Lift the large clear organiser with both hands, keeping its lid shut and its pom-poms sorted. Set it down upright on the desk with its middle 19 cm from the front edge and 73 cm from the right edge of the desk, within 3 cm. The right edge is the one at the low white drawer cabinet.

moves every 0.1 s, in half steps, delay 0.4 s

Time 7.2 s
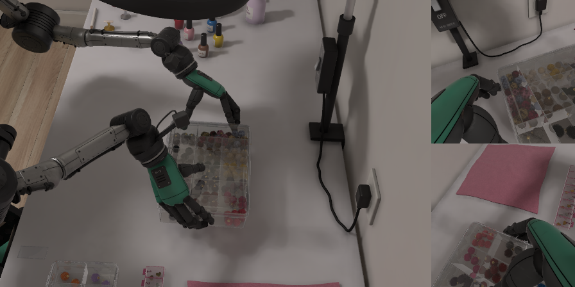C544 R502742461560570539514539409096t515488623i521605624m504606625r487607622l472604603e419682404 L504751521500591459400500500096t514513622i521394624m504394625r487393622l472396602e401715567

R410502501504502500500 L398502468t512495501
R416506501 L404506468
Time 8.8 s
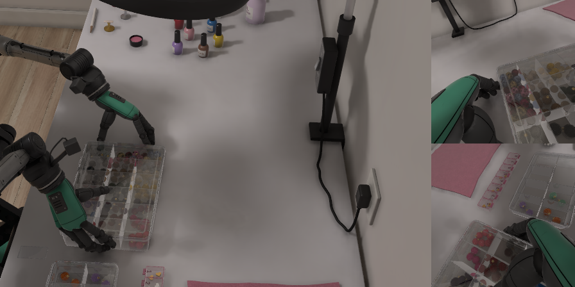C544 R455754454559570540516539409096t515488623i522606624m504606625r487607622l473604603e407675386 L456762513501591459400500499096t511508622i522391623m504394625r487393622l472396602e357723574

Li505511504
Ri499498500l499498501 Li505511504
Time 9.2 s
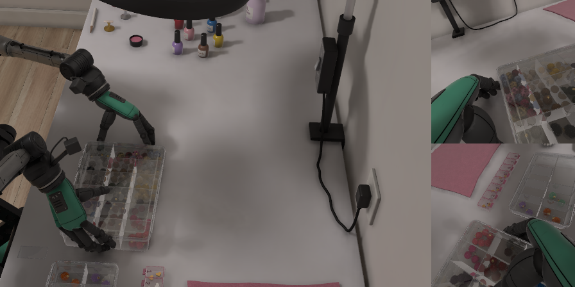C544 R455754454559570540515539409096t515488623i522607624m504607625r487607622l472605602e408675387 L456762513501591459400501499096t511509623i522392623m504394625r487393622l472396602e357723574

R503500492e497486494 L493504507
R502498484i499499500e497480492 L494502517
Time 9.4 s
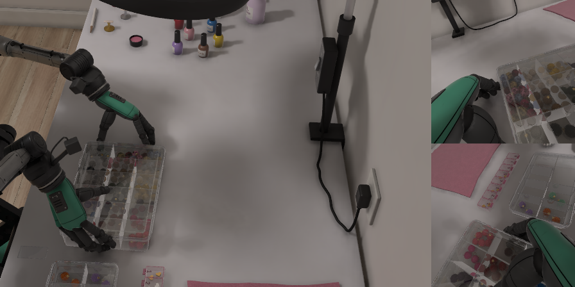C544 R455754454559570539515539409096t515488623i522606624m504607625r487607622l472605602e408675387 L456762513501591459400501499096t511509623i522393624m504394625r487393622l472396602e357723574

R502494482e495482488 L497496524
R500478480i500504499l499504498 L499478530t499502501i500498500
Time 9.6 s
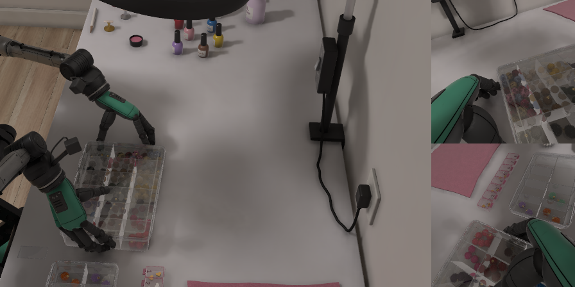C544 R455754454559570540515539409096t515488623i521605624m504606625r487607622l472603603e407675386 L456762513501591459400501499096t512509623i522395625m504394625r487393622l472396602e357722574

R500454480l500504498 L499454530t497503500i497492497
R500430478l500504498 L500430536t497504500i496491497
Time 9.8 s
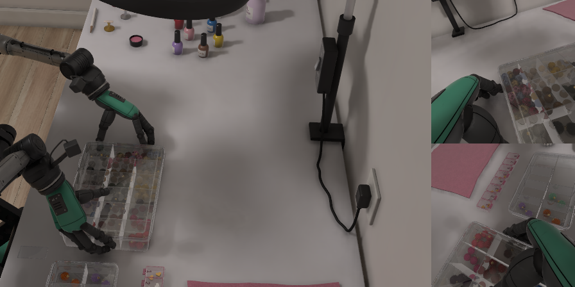C544 R456754452559569541515540410096t515488623i521601626m504606625r487607622l472600604e407673385 L455762515500591458400500500095t518508623i525403627m504394625r487393622l472396602e356721576

R499412476i501503499 L498414542i497492497
R499408472 L499408546
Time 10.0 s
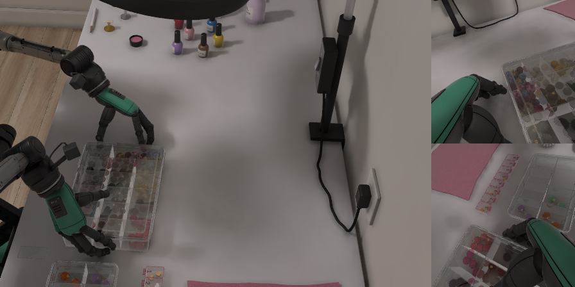C544 R456753451560569541515540410096t515488623i520600626m504606625r487607622l472600605e407672385 L455762517500591458400500500094t519508623i526404627m504394625r487393622l472396602e356721577

R501412472 L499412548
R501430474 L500428542
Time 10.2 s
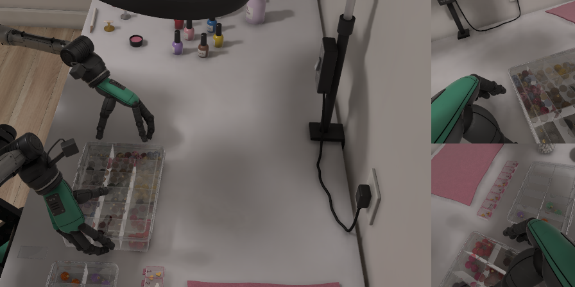C544 R456745448560569541515540410096t515488623i520604625m504606625r487607622l472604603e402667380 L455754522500591458400500500096t516511623i523401626m504394625r487393622l472396602e356719582

R500450482 L501450532
R501474490 L500474518
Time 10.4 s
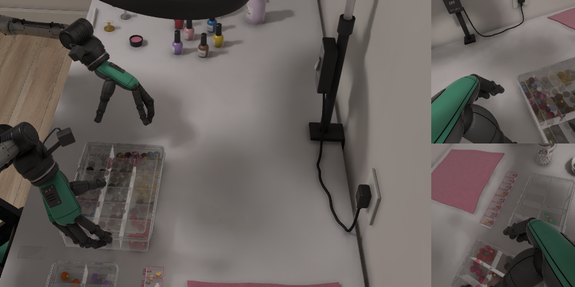C544 R455738446560569541515540410096t515488623i521605625m504606625r487607622l472604602e400665378 L455746525500591458400500500096t515512623i521399626m504394625r487393622l472396602e357718584

hold
R502498500 L500498502
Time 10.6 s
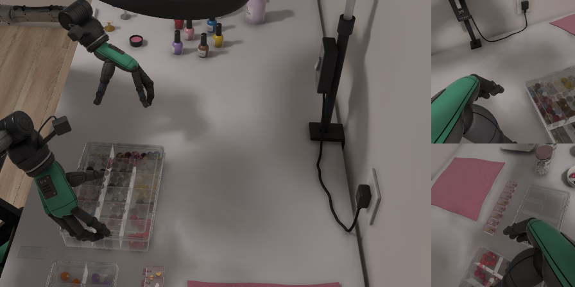C544 R455729443560569541515540410096t515488623i521605624m504606625r487607622l472604602e394661374 L455737530500591458400500500096t515512623i521399626m504394625r487393622l472396602e358716589

hold
hold
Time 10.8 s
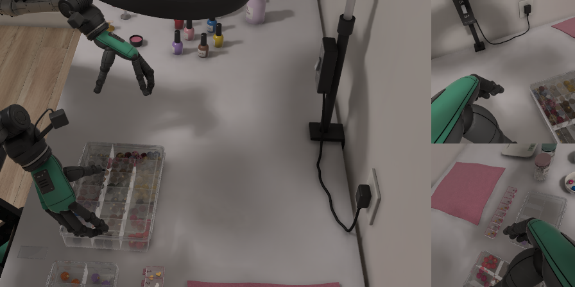C544 R455724441560569541515540410096t515488623i521605624m504606625r487607622l472604602e391659372 L455733533500591458400500500096t515512623i521399626m504394625r487393622l472396602e359714591

hold
hold
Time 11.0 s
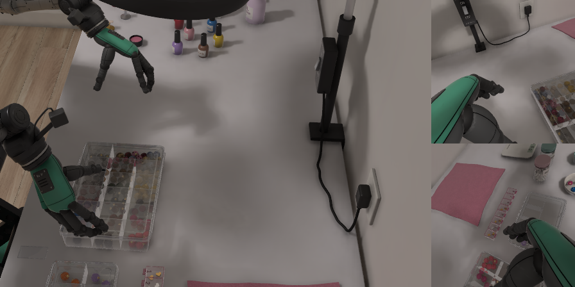C544 R455724441560569541515540410096t515488623i521605624m504606625r487607622l472604602e390659372 L455733534500591458400500500096t515512623i521399626m504394625r487393622l472396602e359714592

hold
hold
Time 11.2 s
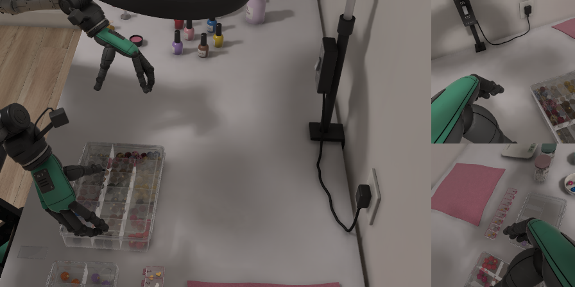C544 R455724441560569541515540410096t515488623i521605624m504606625r487607622l472604602e390659372 L455733534500591458400500500096t515512623i521399626m504394625r487393622l472396602e359714592

hold
hold
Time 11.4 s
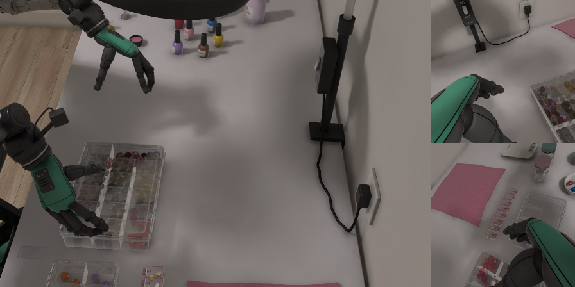C544 R455724441560569541515540410096t515488623i521605624m504606625r487607622l472604602e390659372 L455733534500591458400500500096t515512623i521399626m504394625r487393622l472396602e359714592

hold
hold
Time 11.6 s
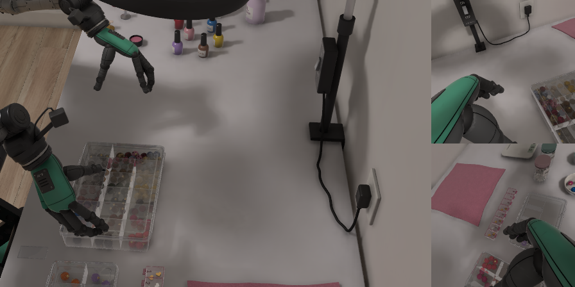C544 R455724441560569541515540410096t515488623i521605624m504606625r487607622l472604602e390659372 L455733534500591458400500500096t515512623i521399626m504394625r487393622l472396602e359714592

done
